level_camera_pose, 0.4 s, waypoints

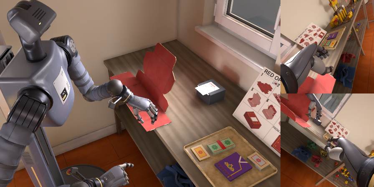R -113 961 642, 34 88 32, 71 -47 53, 0, tips 33 78 95, 29 110 122, 5 40 64, -10 37 59, -22 37 55. L -9 915 923, 26 96 -10, -91 28 30, 40, tips 15 -19 125, 21 -74 126, 4 -74 126, -12 -75 122, -28 -77 109. Base. Camera 1808, -3 63 78, 100 5 0
R472740411534588532571453553000t500500500i500500500m500500500r500500500l500500500 L498729481526596490409528530040t500500500i500500500m500500500r500500500l500500500 B500500500

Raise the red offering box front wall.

L498729481526596491409528530040 B496500631
